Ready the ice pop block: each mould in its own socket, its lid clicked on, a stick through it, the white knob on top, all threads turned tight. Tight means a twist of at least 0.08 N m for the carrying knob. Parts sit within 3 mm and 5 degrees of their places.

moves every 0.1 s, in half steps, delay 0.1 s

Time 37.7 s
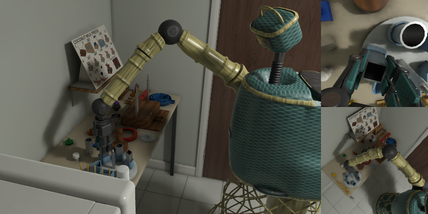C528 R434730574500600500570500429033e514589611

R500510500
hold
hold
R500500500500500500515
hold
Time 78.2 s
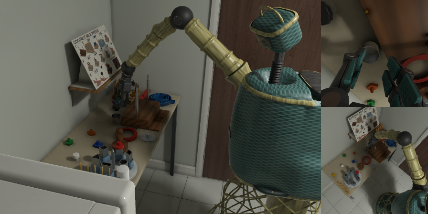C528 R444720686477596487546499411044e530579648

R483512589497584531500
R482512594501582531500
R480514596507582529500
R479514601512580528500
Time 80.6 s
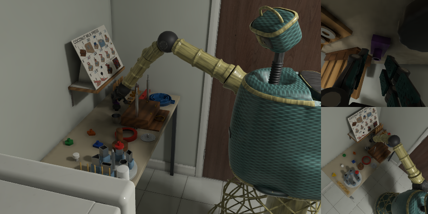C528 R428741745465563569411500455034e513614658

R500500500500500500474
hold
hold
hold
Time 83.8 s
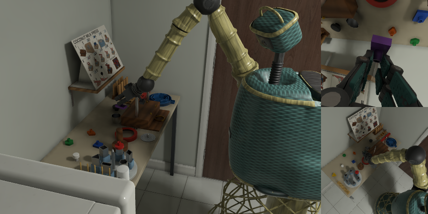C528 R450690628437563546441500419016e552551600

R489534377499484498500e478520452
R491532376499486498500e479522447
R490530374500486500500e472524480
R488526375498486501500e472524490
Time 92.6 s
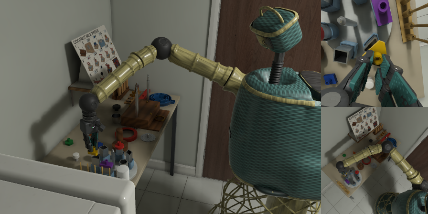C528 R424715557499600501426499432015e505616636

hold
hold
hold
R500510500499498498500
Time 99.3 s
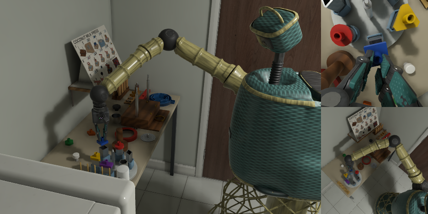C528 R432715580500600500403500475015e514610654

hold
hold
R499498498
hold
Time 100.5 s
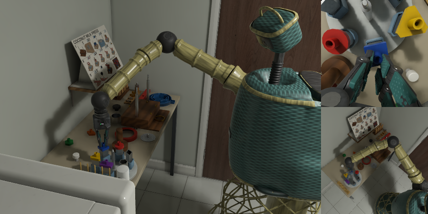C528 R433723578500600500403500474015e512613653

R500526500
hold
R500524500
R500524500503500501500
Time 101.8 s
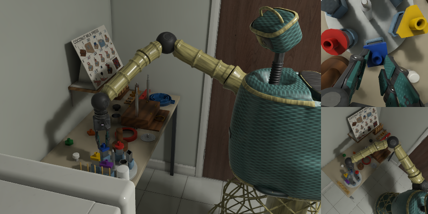C528 R433723578500600500403500474030e511613653

R498472501
R493458504500506500500
R482456512500514500514
R455468530500528500500
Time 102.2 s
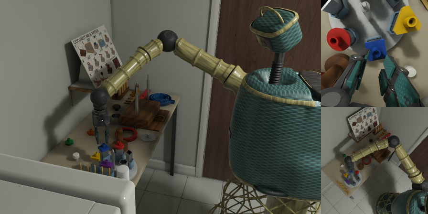C528 R432717579500600500403500477031e513611654

R430482547500542500500e493502486
R419498555500554500500
R415506560500564500500
R416514561500570500500
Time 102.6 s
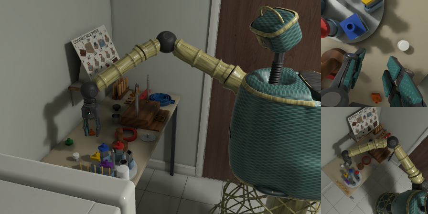C528 R416714590501600500401501512045e511612651

R419520562501572502500
R424528559501570502500
R427532559499570503500
R425542560499570503500
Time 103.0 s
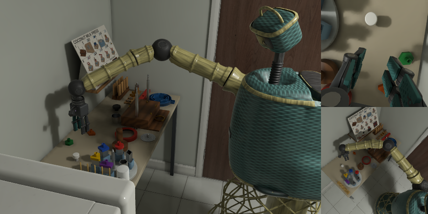C528 R399719603501600500421501561045e506621645

R426546562501566502500
R432552556501558502500
R440554547501546502500
R462548530501530502500
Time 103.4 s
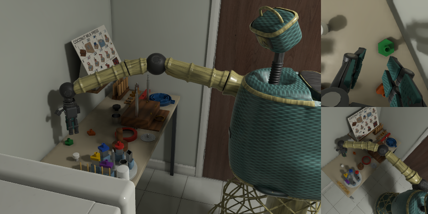C528 R383729616501600499458501591045e499637637

R480536513501516502500
R493518504502508503500
R500506500
hold
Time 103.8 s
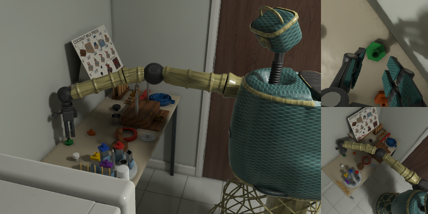C528 R379735619500600500469500595045e496649632

hold
R502510499
R503520501
R507536503499502498500
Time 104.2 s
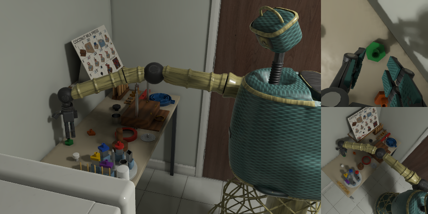C528 R380737619499600500468500595045e496649632

R507544503
R506540501500502500500
R503526501e498508497
R500512500
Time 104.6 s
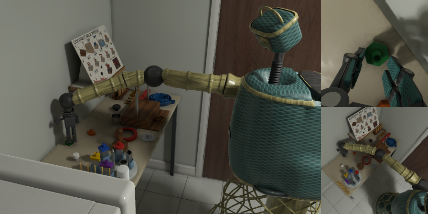C528 R381745620500600500470500595045e496653633

R499502498500500500464
hold
hold
R502500499
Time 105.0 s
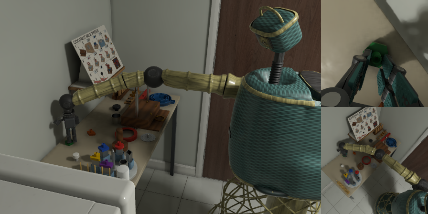C528 R381746620500600500470500595015e496654632

hold
hold
R500498500
R503486498
R509472492
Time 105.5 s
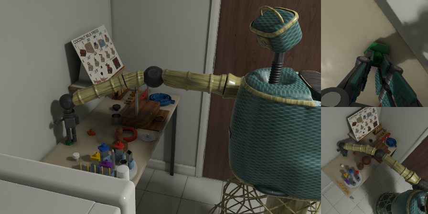C528 R381746620500600500470500595015e496654632

R528452477500498500500
R549440458500494500500
R567434442500492500500
R578436433500490500500e533390528
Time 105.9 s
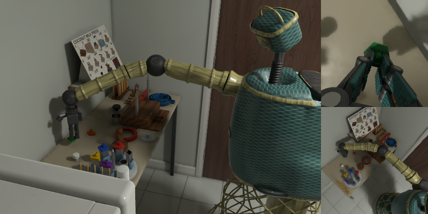C528 R388735613499600500467500594015e498640638

R582436428499486498500e534398518
R586438427499486498500
R588442426499486498500
R588444426501484497500
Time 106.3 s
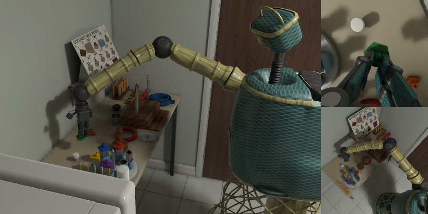C528 R407722597498600500458499591015e506616643

R588446426501482497500
R591450427499482498500e533432499
R593456427499484498500e533436495
R593460427499484498500e530444492
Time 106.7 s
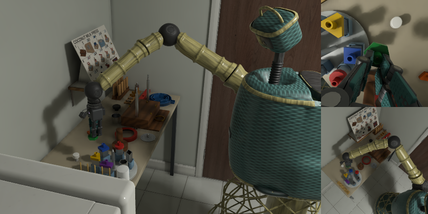C528 R426710582498600500447499585015e514600644

R596472423499482498500e525452488
R596484421499484498500e521460481
R593504420499486498500e511470471
R591522420501486497500
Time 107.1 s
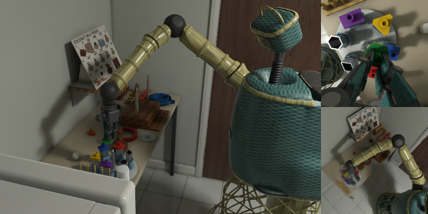C528 R447705565498600500437499578015e520588641

R579540425499488498500
R566552434499490498500
R542548459499494498500
R519536482
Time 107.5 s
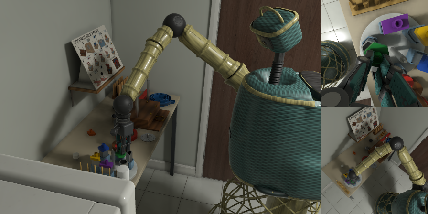C528 R463714550499600500430499572015e520586632

R506518494
R502506499
hold
hold
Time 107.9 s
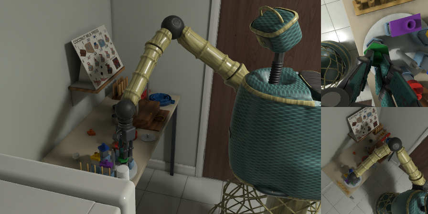C528 R465718549499600499430500572015e518587629

R500506500502502499500
R503514501501504497500
R502520499
R502520499502502499500
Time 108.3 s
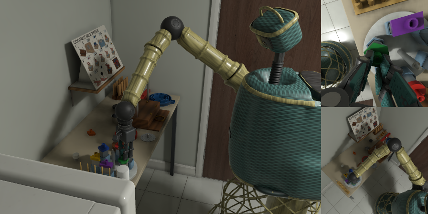C528 R465720549500600500432501573015e517588629

R502520499
R500522500e495504489
R500520500
R501524502
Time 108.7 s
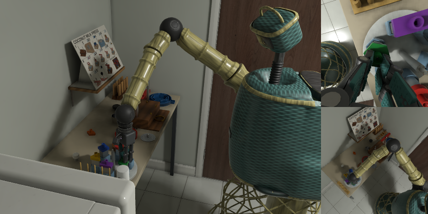C528 R465723548500600500432500573015e516590627

R501526502
hold
hold
R500512500
R501502502502500499515
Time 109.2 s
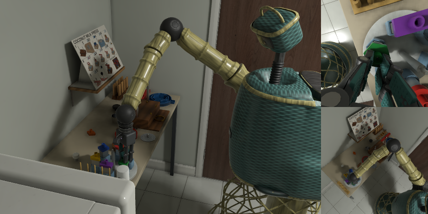C528 R465723548500600500432500573015e516590627

R501500502
hold
hold
R500498500
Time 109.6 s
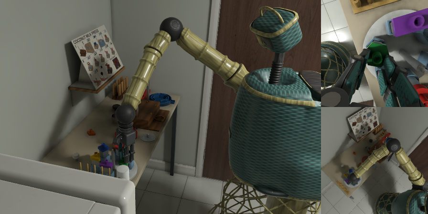C528 R465723549500600500432500573030e516589627

R500486500
R498470501502498499500
R493454512501494497500
R484450530502490496514
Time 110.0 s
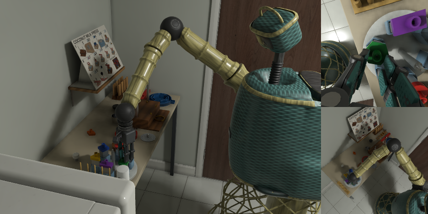C528 R465720549500600501432500573030e517588628

R467456561507482496500
R453466587510472493500e507512553
R443480601510464491500e500522550
R438492605513460491500
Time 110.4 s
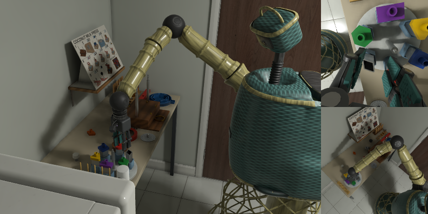C528 R458710561504600505422500562044e520588638

R435502607519456492500
R432510606520452494500
R431516602520452494500
R430522600522450497500
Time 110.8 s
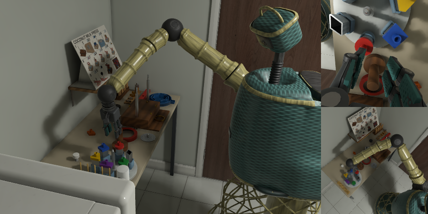C528 R444710585507598518406500534044e518595646

R427524600523448499500
R431528597523450502500
R429530599522450504500e491520504
R428534597522452504500
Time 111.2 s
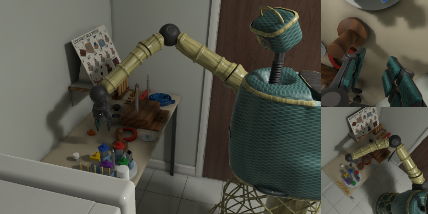C528 R429715607499594534400500496044e515602649

R428536594521454505500
R428540594517458508500
R435544590513464508500
R442544578512470507500
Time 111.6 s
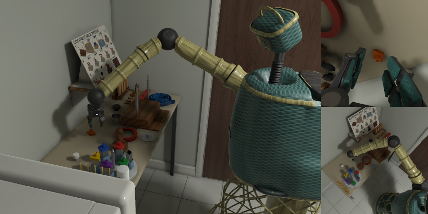C528 R413723629483588544407501463044e513609652

R461540553509480506500
R477528527504488507500
R491514508
R497504499501498502500
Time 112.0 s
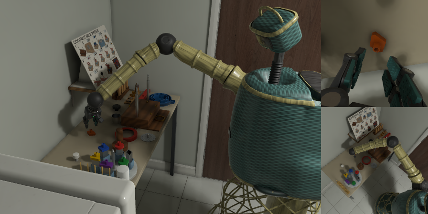C528 R404732641473585545414500449044e511616656

R499500498
hold
R500500500
R499508503500496500500
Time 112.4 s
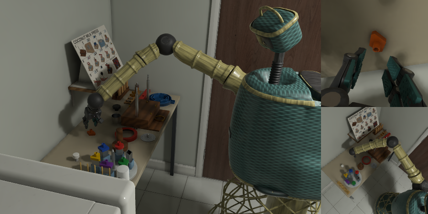C528 R404733642473585545415500448044e511616655

R497518507500492500500
R495534513500490500500
R494544516500488500500
R495538513
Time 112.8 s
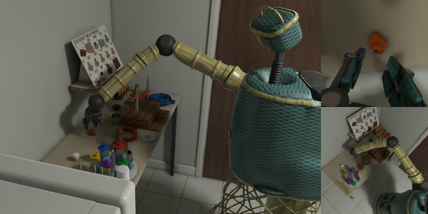C528 R403737643470585544417500444044e511619657

R494524506
R498512501
R502504499500500500464
hold
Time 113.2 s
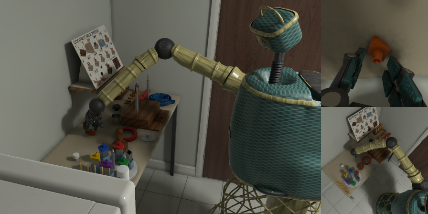C528 R402743645469585543419500441044e510623657

hold
hold
hold
hold
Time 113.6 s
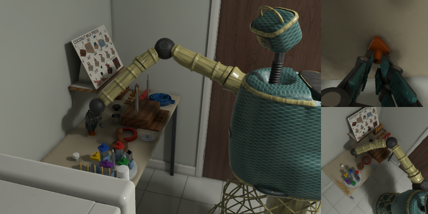C528 R402743645469585543419500441015e510623658

R502496499
R502482496
R508466490500502500500
R523446470500510500500
R539432447500516500500
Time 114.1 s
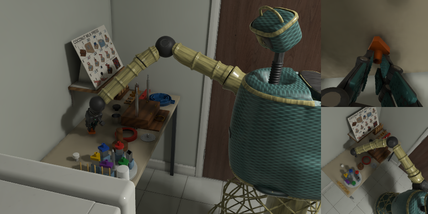C528 R403738644470585543418500442015e511620658

R553426425500520500500
R564426416500526500500
R568430411501532497500
R569434410501534497500e508444444
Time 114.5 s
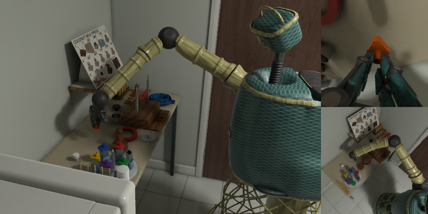C528 R415722628476585548410499457015e514606652

R572442406501534497500e507446439
R576446405501536497500
R579456403501538497500
R581468402499536498500
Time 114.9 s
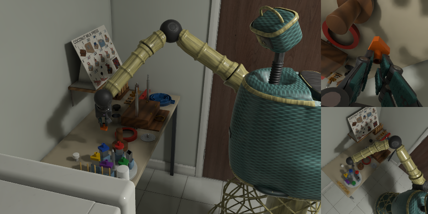C528 R431709608490585553402500482015e516595640

R583480401499536498500
R587486400499536498500
R588498402501532497500
R587508403501528497500
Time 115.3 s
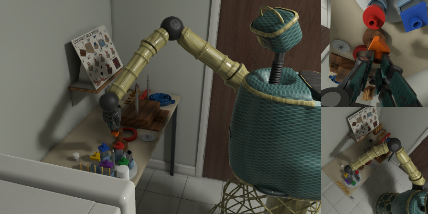C528 R450705586504585553400500507015e517589629

R581524409499526498500e491498441
R570536421499522498500e487508446
R545542448499514498500e485518464
R520538477499508498500e486520483
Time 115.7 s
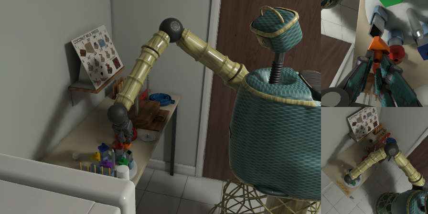C528 R466711568513584552403500524015e515588616

R506522494
hold
R502500499
hold
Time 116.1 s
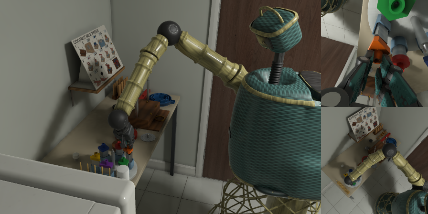C528 R467715566515585551404501527015e513591614

hold
R500504500500492500500
R500510500501486502500
R500516500501484502500
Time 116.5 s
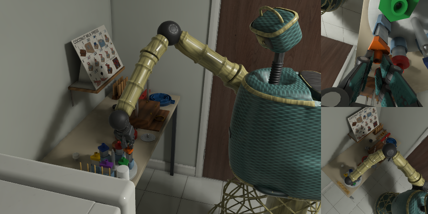C528 R467716567513585552403501523015e513591614

R501520502500486500500
R501522502500492500500
R499522503
R499520503
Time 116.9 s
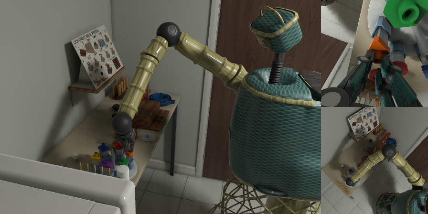C528 R468720567508584553401500515015e512592613

R502522506
R502522506
hold
hold
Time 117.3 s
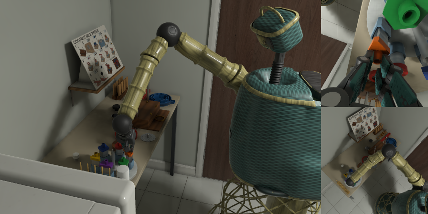C528 R467721567508585553401500515015e512593613

R501508502
R500498500502500499515
R500496500
hold
hold
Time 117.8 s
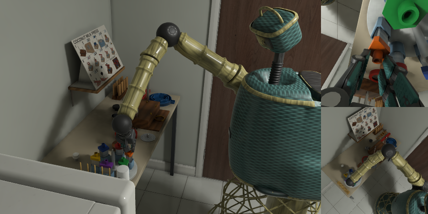C528 R467720567508584553401500515030e512592613

R499498498
R499486496
R499472491498502501500
R498458482496510501500
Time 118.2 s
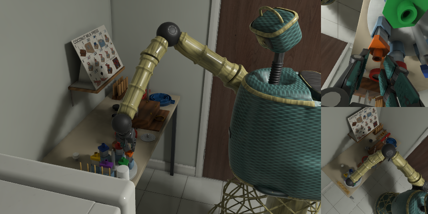C528 R467718566508584553401500515030e512592613

R495448472491520501497
R495446450485540503500
R496450430478558507500e507490503
R495460421475568512500e507490503
